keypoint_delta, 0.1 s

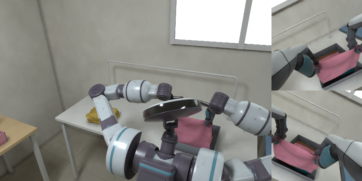R 406 762 1058, -14 99 7, 47 1 88, 0, tips 20 50 152, 30 66 155, 6 66 153. L 241 762 1143, 13 99 -8, -46 -1 -89, 0, tips 22 -49 153, 30 -67 155, 5 -61 154. Base. Camera 1816, -2 44 90, 100 4 0

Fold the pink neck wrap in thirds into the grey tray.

R498508496500499501500499501t503509497i500493498m500500500 L498507497499501499499501499t500495498i499503499m501501500 B500500500
